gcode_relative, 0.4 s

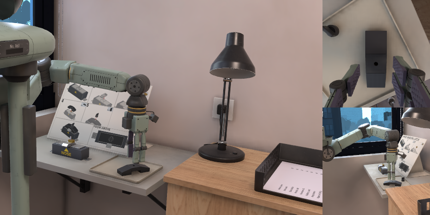R 568 -305 868, 0 0 -100, -71 -71 0, 49. Camera -806 -669 1347, 96 20 -21, 21 -98 6

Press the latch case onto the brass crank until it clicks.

G91 G1 X0.1 Y-0.2 Z-16.7
